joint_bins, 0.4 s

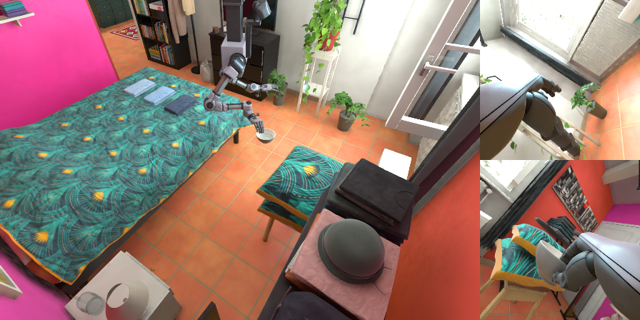R joints -44 26 133 115 71 -90, 274 -446 303, 41 -58 -70, 43 -56 71, 0, tips 15 36 124, 21 51 125, 5 50 123, -11 55 121, -33 70 109. L joints -39 3 102 -127 -22 115, 332 256 233, 59 39 -71, -78 5 -62, 96, tips 15 12 123, 26 -105 124, 5 -106 125, -16 -106 122, -40 -102 103. Torso joints 308. Base. Camera 323 -1927 1531, -11 68 -73, 99 14 -1

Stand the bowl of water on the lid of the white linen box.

128 129 128 129 129 129 0 128 128 128 128 128 128 128 128 128 128 128 128 128 128 128 128 127 128 127 128 128 255 128 128 128 128 128 128 128 128 128 128 128 128 128 128 128 128 139 209 144
